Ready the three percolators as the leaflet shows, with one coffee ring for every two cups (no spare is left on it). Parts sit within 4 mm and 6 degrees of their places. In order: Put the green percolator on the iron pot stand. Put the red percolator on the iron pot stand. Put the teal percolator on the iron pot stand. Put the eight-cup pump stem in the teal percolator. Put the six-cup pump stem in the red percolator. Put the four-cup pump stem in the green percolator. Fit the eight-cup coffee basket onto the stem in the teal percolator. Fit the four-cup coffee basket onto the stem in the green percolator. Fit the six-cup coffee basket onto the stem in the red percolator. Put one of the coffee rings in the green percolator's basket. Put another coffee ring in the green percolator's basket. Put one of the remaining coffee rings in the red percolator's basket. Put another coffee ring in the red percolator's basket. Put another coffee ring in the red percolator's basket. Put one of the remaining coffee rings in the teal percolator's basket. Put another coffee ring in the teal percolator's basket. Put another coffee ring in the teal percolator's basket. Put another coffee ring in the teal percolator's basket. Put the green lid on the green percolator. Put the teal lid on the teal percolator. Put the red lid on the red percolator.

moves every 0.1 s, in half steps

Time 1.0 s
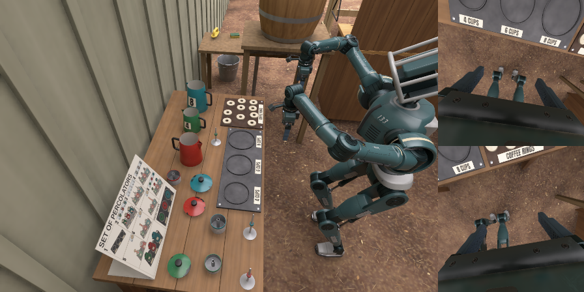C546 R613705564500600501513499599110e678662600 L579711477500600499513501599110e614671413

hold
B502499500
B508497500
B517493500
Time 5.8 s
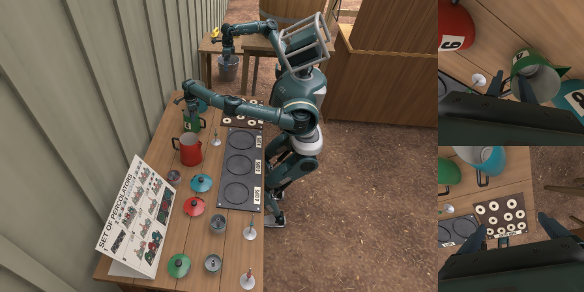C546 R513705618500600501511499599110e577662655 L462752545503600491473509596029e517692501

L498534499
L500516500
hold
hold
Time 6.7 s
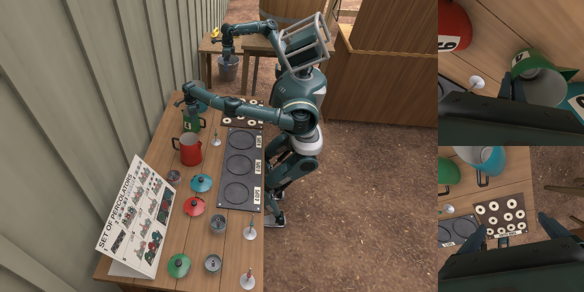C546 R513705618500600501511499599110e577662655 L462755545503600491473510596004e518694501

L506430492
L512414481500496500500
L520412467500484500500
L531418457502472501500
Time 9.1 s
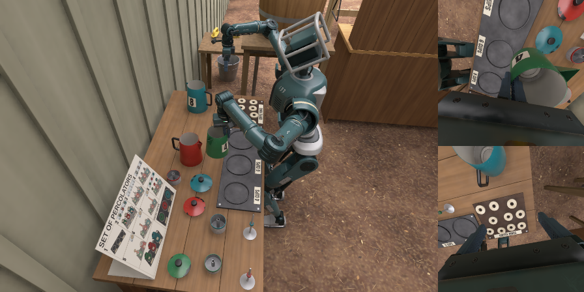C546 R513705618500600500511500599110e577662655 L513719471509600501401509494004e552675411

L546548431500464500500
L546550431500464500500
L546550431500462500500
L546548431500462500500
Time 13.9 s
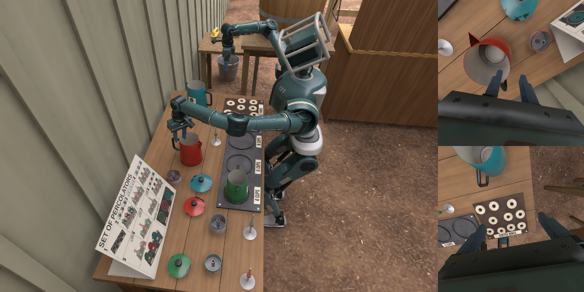C546 R513705618500600501511499599110e577662655 L452735485494600494419491442036e519677449

hold
L499504497
L499518497
L498536499
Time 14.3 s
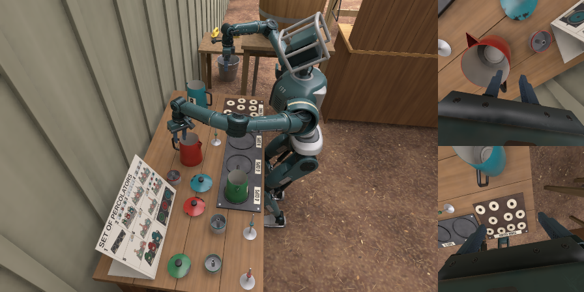C546 R513705618500600501511499599110e577662655 L452738485493600494419491442036e519678449

L498552499
L500558500499500502464
L500548500
L500532500
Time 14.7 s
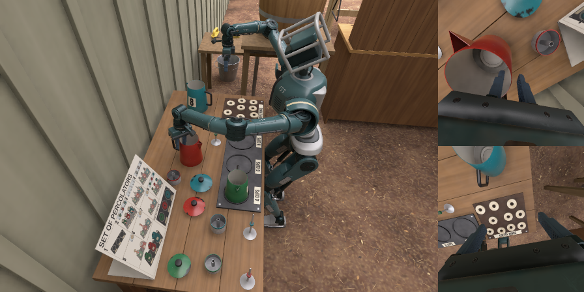C546 R513705618500600501511499599110e577662655 L452748485493600493419490442028e519682448

L500516500
hold
hold
hold
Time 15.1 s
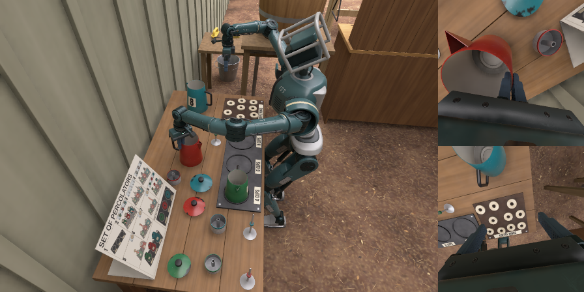C546 R513705618500600501511499599110e577662655 L452750485493600494419490442004e519683448

hold
L498496499
L500478500
L502454501
L516438504503504499500
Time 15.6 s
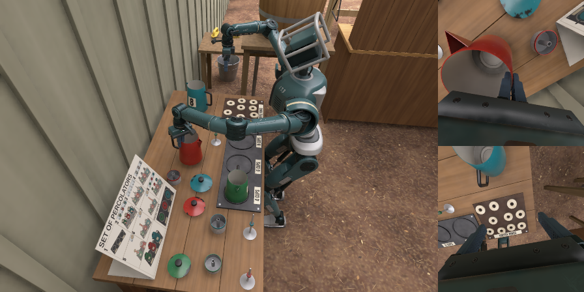C546 R513705618500600501511499599110e577662655 L452744485492599493419490442004e519682448

L529434508503508499500
L537454511501520498500e516470476
L538480512501530498500e514480478
L545494512501536498500
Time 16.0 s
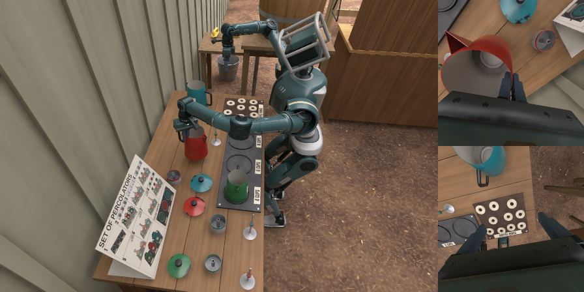C546 R513705618500600501511499599110e577662655 L460737487492600495410490457004e522676443

L549494512500536500500
L553494513500536500500
L558496518503536499500
L558496518501536498500
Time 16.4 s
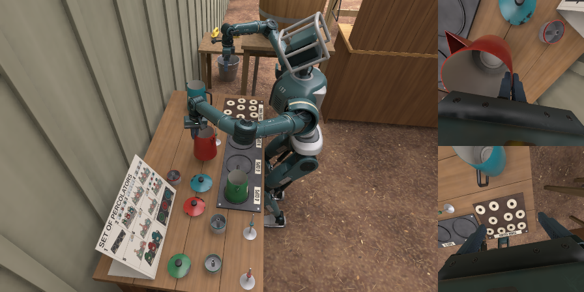C546 R513705618500600501511499599110e577662655 L472736490490599498402490483004e526675436

L558496516501538498500
L557496513501538498500
L559496514501536498500
L558496516501536498500
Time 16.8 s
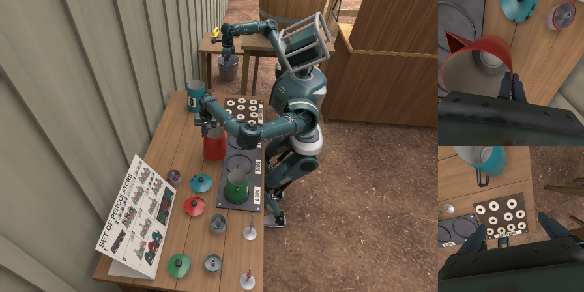C546 R513705618500600501511499599110e577662655 L484736493490599501401490511004e530675430

L558496516499538497500
L558496516499538497500e512494488
L558494516501536498500e511494489
L561496515501536498500e512496488
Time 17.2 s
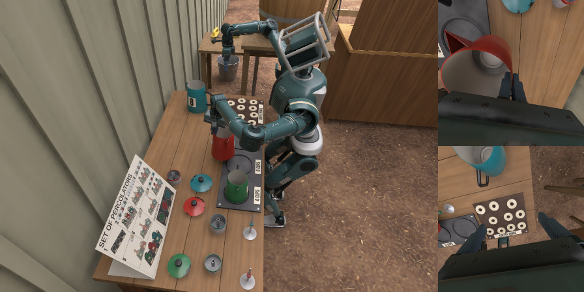C546 R513705618500600501511499599110e577662655 L495735496490599503407490535004e533674427

L559496514501538498500e511498489
L558496516498538499500e508498492
L555496514498534499500e504500495
L544496510499526497500e503498497
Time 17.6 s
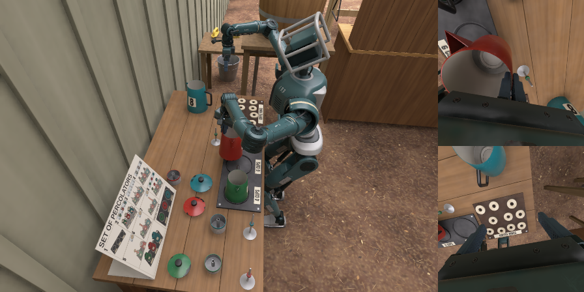C546 R513705618500600501511499599110e577662655 L509735500491599505421490561004e535674425

L530498506501518498500e503500497
L516498504501510498500e502496501
Le499498502
hold
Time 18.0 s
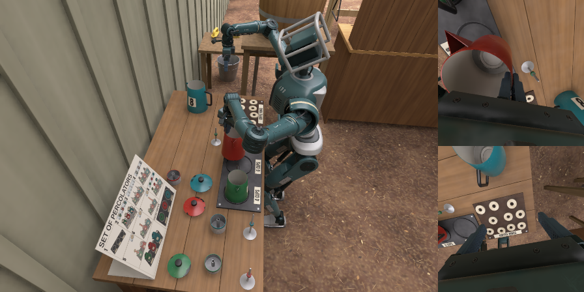C546 R513705618500600501511499599110e577662655 L512735500492599506425490566004e535674424

hold
L508504486498500499500
L517510470
L526518459
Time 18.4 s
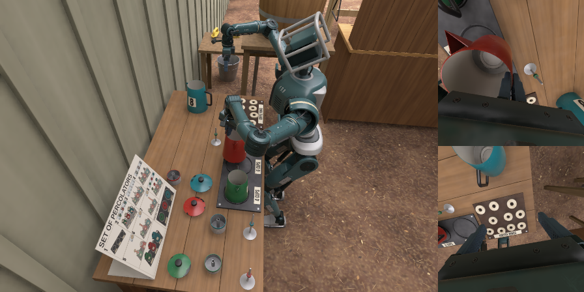C546 R513705618500600501511499599110e577662655 L514737496492599506425490566004e537675422

L530522454
L527522457
L521522465
L513524479
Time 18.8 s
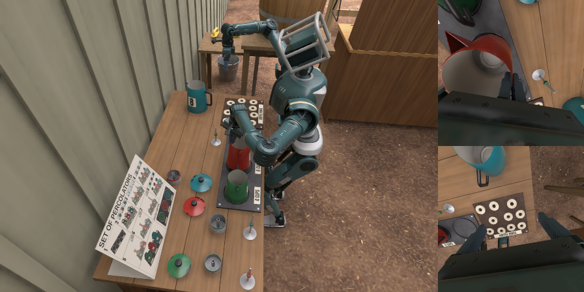C546 R513705618500600501511499599110e577662655 L519742488492599506425490566004e545680414

L508524490
L502520496
L500518500
L500510500
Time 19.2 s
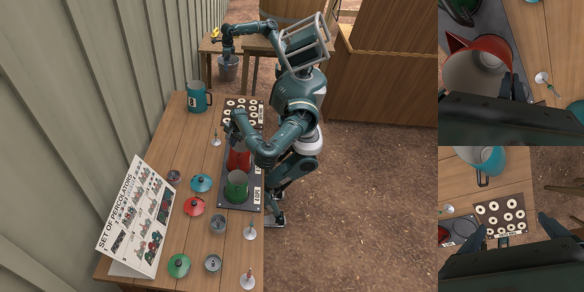C546 R513705618500600501511499599110e577662655 L519747487493600506425491566004e546682413

hold
hold
L502498501
R498500499500500500460 L504496502
R483508493500504500460
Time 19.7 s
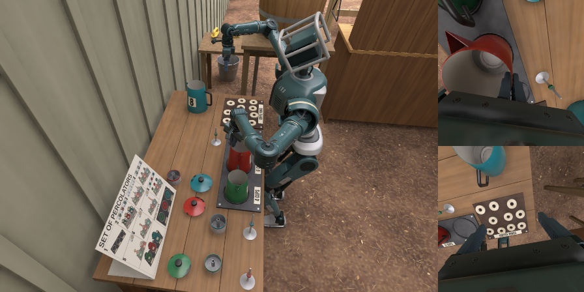C546 R513705618500600501511499599107e577662655 L520747487493600506425491566004e546682413

R462516486497510501460 L500500500499500502522
R439524481496516500460 L498502499
R422532474496520500460
R413536470497524501460
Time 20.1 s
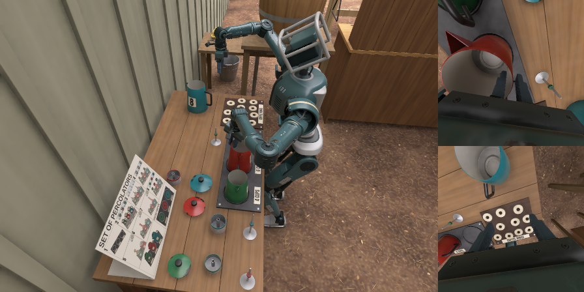C546 R503709615500600498519502598076e567661650 L520747487492599506425490566020e546682413

R409538468497524503465e430500449 L500496500
R407538468495524502500e430506445 L500478500e504486502
R407538468495524502500e429516442 L501456498
R405538469496524505500e430522438 L500438485
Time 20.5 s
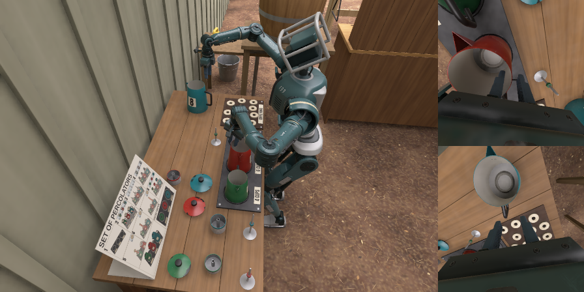C546 R481718607499600495539505592036e551663638 L520742487492599505425490566026e547680413

R407538470496524505500 L497428466499500497500
R409536468496524505500 L494436437497500497500
R415534471497522503500 L491452412497500497500
R432528476498518504500 L491468397498500495500
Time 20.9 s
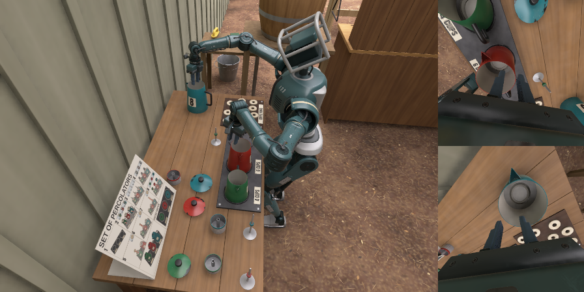C546 R462726601496600492554508584036e537671622 L518729475493600504425492566026e557680406

R453518483498512504500 L489478391495500496500
R474508494 L490484390495500496500
R492502499499502502500 L489490391493500495500
L490496394493500495500
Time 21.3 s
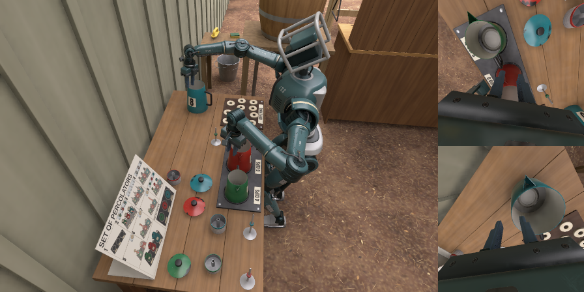C546 R455729598495599492558510581036e533675615 L516725452497600502425496566026e571687400

L490498398495498496500
L492500421495498496500
R499500502 L493502443
L497502471
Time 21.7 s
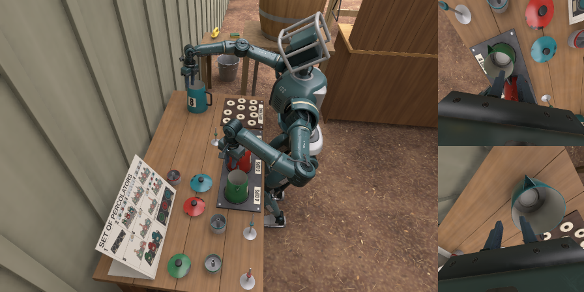C546 R455728598494599492558510581036e533675615 L514724434500600500425500566026e577691399

hold
hold
hold
R499516497
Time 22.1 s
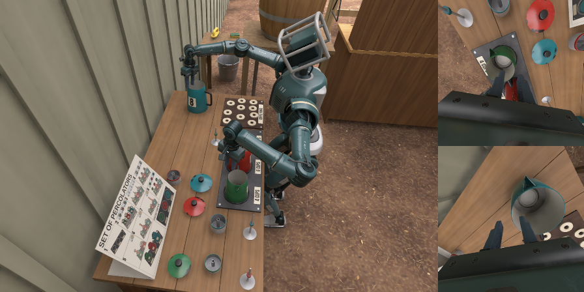C546 R455729598494599492558510581036e533675615 L514725433500600499425500566026e578691399

R500534496
R499550497
R500554500502502501464
R500546500
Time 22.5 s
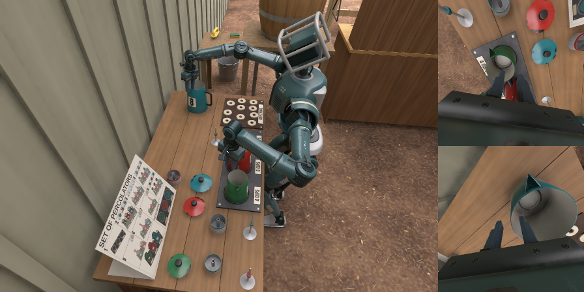C546 R455736598494599492558510581036e532679616 L514725433500600499425500566026e578691399

R500532500500500500500
R500516500
hold
hold
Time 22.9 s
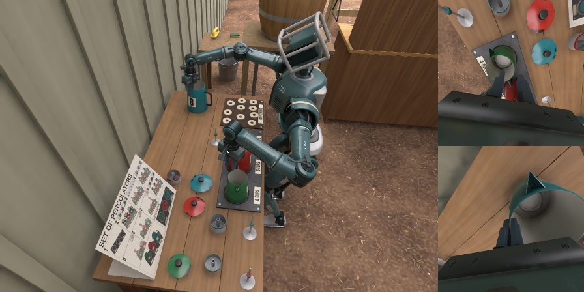C546 R455742598494600492559510580004e532681617 L514725433500600499425500566026e578691399

hold
hold
R500496500
R500476500
R503454499
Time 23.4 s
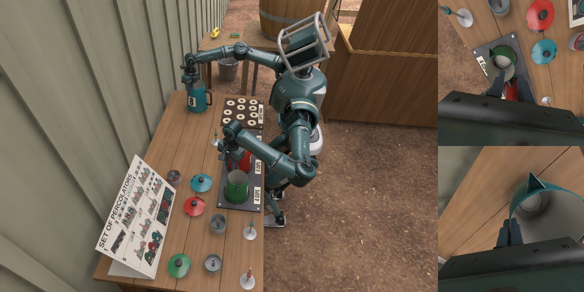C546 R455740598494599491559511580004e532680617 L514725433500600499425500566026e578691399

R515436489500498500500
R529434477503494499500
R536452472503482499500e515460515
R537478470501470498500e515472515
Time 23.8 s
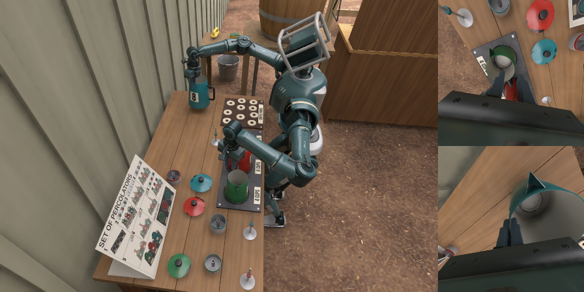C546 R461729593494599491551510586004e536672620 L514725433500600499425500566026e578691399

R543494466501464498500e516482520
R552496459501462498500e518480520
R558494455501462498500
R561494454501462498500
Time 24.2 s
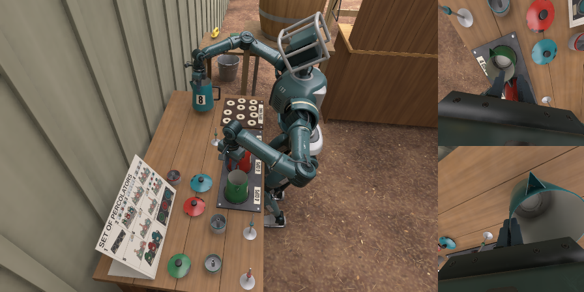C546 R472729584497599490525511596004e539668625 L514725433500600499425500566026e578691399

R561496454501462498500
R561496452503462499500
R559494451503464499500
R559494451501462498500
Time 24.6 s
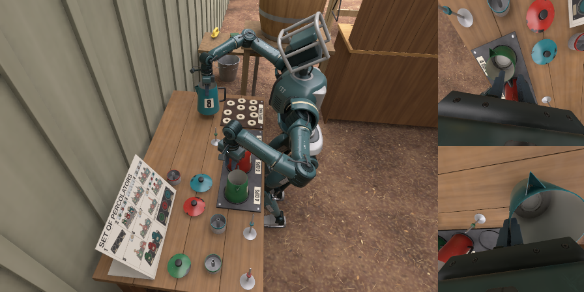C546 R485729574500599490497510599004e542666628 L514725433500600499425500566026e578691399

R559496453501462498500
R558496455502464501500e505486498
R561496454502464501500e502486494
R561496454503462499500e499488491
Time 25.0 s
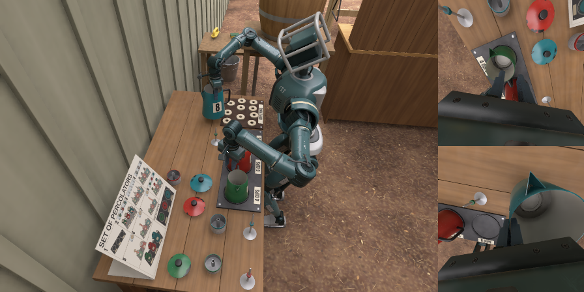C546 R498729564503599490469510595004e543664628 L514724433500600499425500566026e578691399

R559496453503462499500e496490488
R559496453502462501500e495490485 L500500500
R559494453500462500500e494490482
R560494456500462500500e493492480
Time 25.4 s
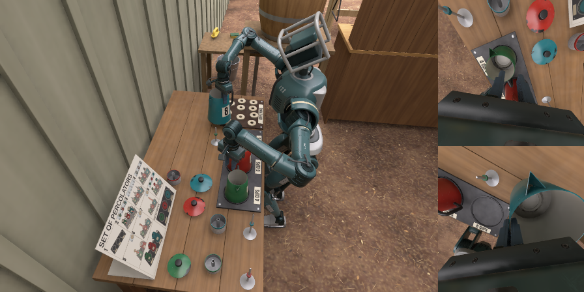C546 R511728554506599491443511582004e542663625 L514725433500600499425500566026e578691399

R558496455502464501500e491492475
R559496453502464501500e489492469
R559496453502462501500e489490469
R558496455502464501500e488490467
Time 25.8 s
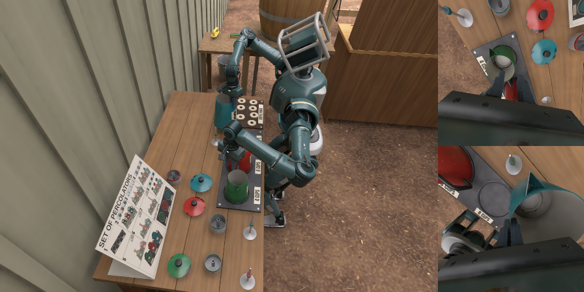C546 R523728544508599493423510563004e540662620 L514724433500600499425500566026e577691399

R561496454502462501500e488492462
R559496453502462501500e487492458
R556496454502464501500e488492456
R555496458500466500500e490492457
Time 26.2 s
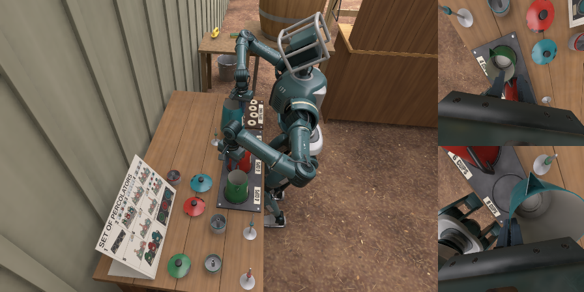C546 R536728534510599496409511539004e537660611 L514725433500600499425500566026e577691399

R544496467499472502500
R528496479501482503500
R515496489501490503500
hold
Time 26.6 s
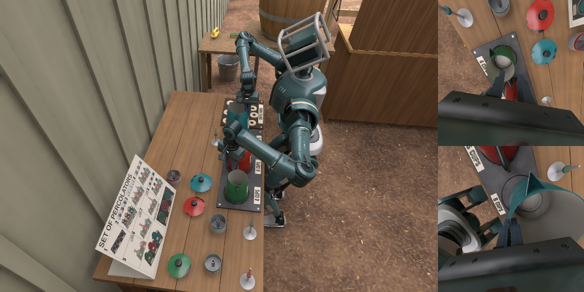C546 R541728530510599497404510528004e535660606 L514725433500600499425500566026e577691399

hold
hold
R511506489
R526518479501500503500
R532526475503498503500
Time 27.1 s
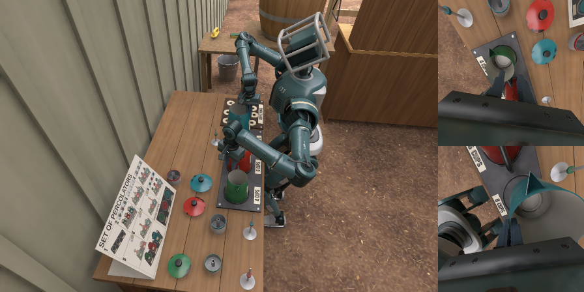C546 R544730527510599497404510528004e535660603 L514724433500600499425500566026e577691399

R532528476
R521528485
R510526491
R503522497e496506490
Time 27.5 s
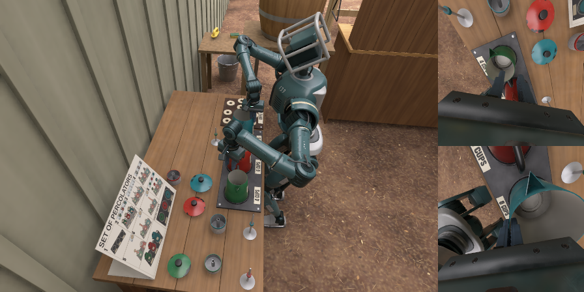C546 R549737524509600498404509527004e533662597 L514725433500600499425500566026e577691399

R500520500e497504492
R500510500e500500496
R500502500e501498498
Re500498500
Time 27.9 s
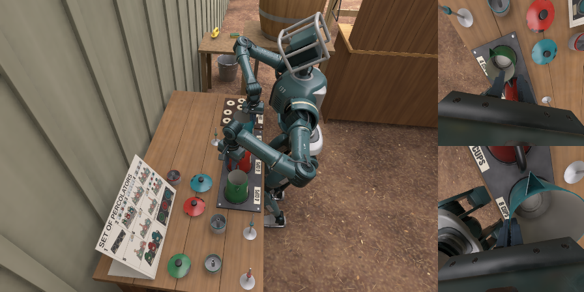C546 R549740524509600498404509527004e532663596 L514725433500600499425500566026e578691399

hold
R500502500500500500523
hold
hold
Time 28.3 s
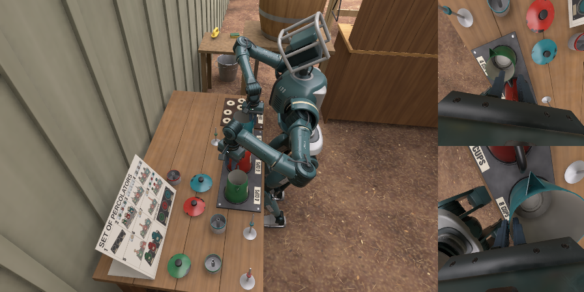C546 R549740524509600498404510527015e532663596 L514725433500600499425500566026e578691399

hold
R500494500
R500476500
R498454504e513474510
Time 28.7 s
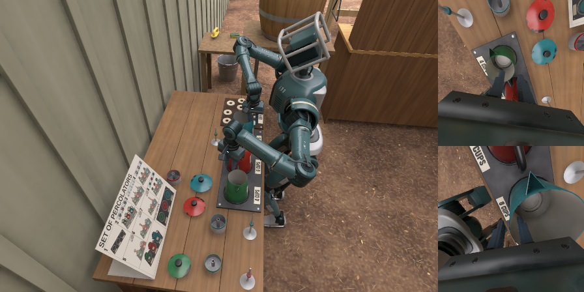C546 R549739524509600498404509527027e533662597 L514725433500600499425500566026e578691399

R498440516500504500500
R498434532500510500500
R496442550502520501500
R496456566502530501500
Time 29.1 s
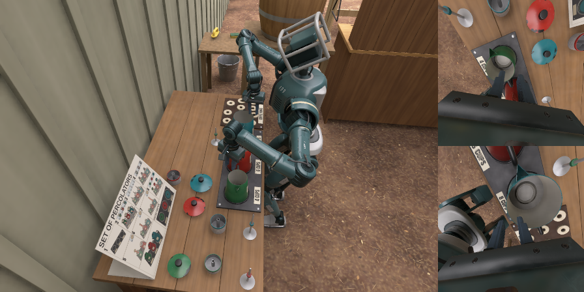C546 R548726528509600497406509532027e537656606 L514725433500600499425500566026e578691399

R493460579501536503500e544476588
R493462588501538503500e554480594
R493464595502540501500e560490599
R493470599502538501500e566502597
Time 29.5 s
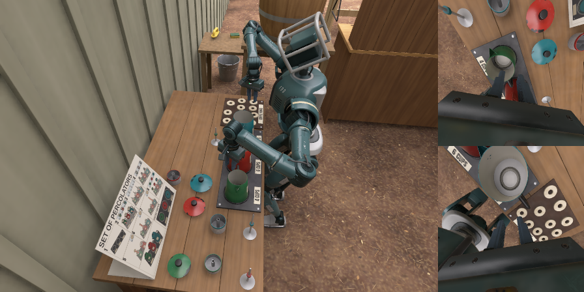C546 R547717549505600496420507560027e549652626 L514725433500600499425500566026e578691399

R491476605502536501500e572512597
R492480607503536499500e576522593
R494488597504536500500e571526575
R493494584504538500500e563528561
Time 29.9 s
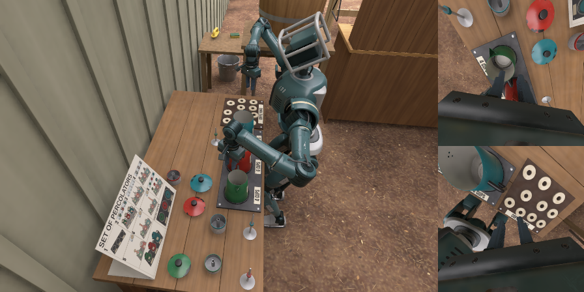C546 R545712571504600495439506579027e565657646 L514725433500600499425500566026e578691399

R492500577504538502500e558530553
R494504576504538502500e556532547
R495506580504538500500e559536544
R494510582503538499500e559542540
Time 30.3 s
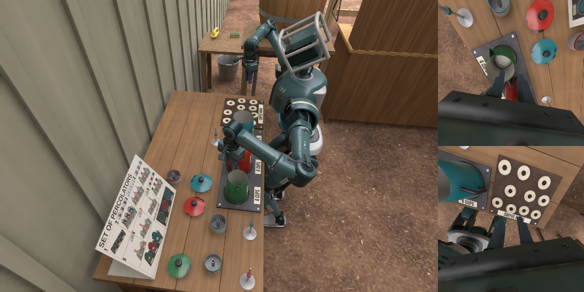C546 R544713588502600496464504593027e578664656 L514725433500600499425500566026e578691399

R492514586502538501500e561550536
R492518588504538502500e560550532
R493520590504538500500
R492518592504538500500
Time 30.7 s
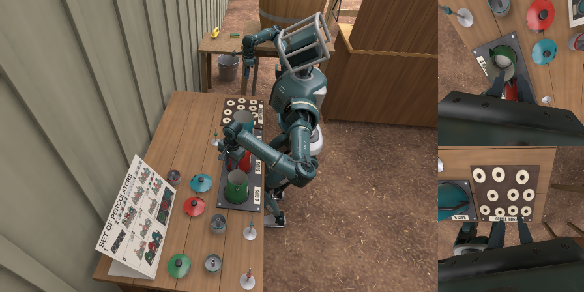C546 R543716606500600497492503600027e591675664 L514725433500600499425500566026e578691399

R494518593504538500500
R494520593504538500500
R492520592503538499500
R493518590503538499500
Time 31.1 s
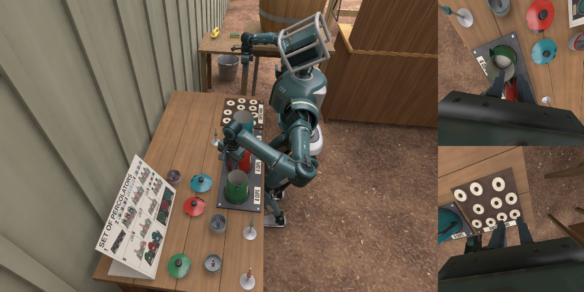C546 R541720626500600498521502598027e602686666 L514724433500600499425500566026e578691399

R494518591504538500500
R494518586504536500500
R495514569503528499500
R495510548503518499500
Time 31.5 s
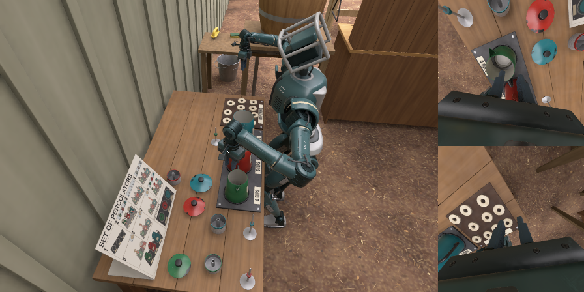C546 R541723642500600500543500590027e608691667 L514724433500600499425500566026e578691399

R496504524503510499500
R499500508
R499500502
hold
hold
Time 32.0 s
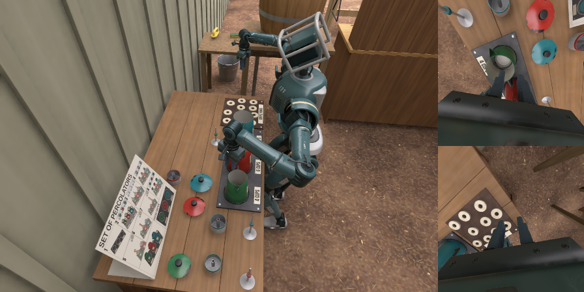C546 R540724647501600500549499587027e609692667 L514724433500600499425500566026e578691399

B498504500
B497509500
B495516500
B493522500
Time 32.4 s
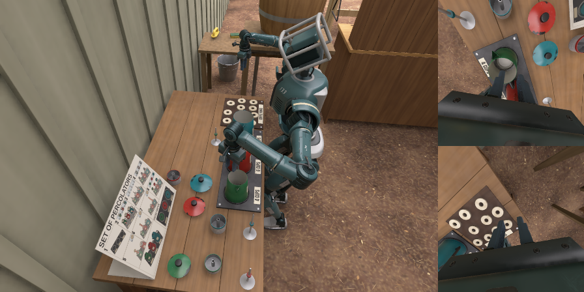C546 R541724643501600500549499587027e609692663 L515724430500600499425500566026e578691395

B492527500
B491531500
B490534500
B489534500
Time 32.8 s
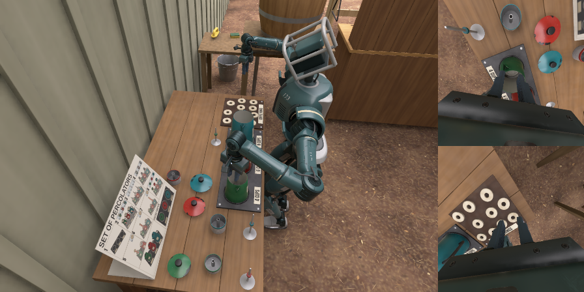C546 R543724630501600501549499587027e612692649 L517725416500600499425500566026e581691382

B489534500
B490533500
B491530500
B492526500
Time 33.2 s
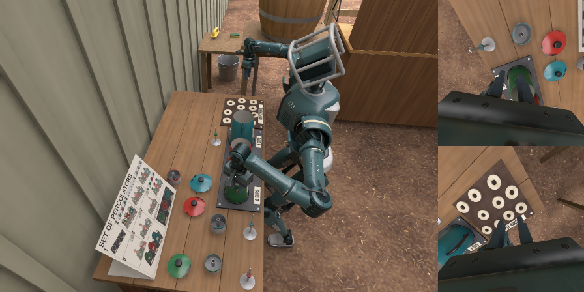C546 R546724615501600501549499587027e615692635 L520725401500600499425500566026e584691367

B493521500
B495515500
B497509500
hold
